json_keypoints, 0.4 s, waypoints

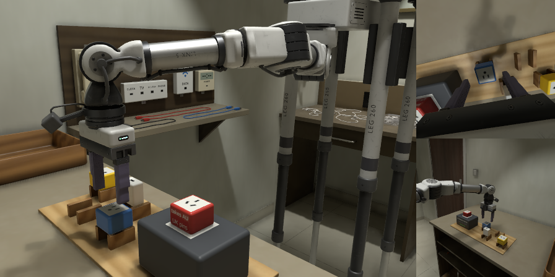R 912 44 111, 0 0 -100, 6 -100 0, 73. Camera 1162 596 368, -63 -73 -27, -75 66 1
{"arm": {"points": [912.4, 43.5, 231.3, 909.2, 90.4, 111.4, 915.1, -2.5, 111.1]}}

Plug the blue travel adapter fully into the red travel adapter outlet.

{"arm": {"points": [905.3, 44.2, 188.2, 902.3, 91.1, 68.4, 908.2, -1.8, 68.1]}}
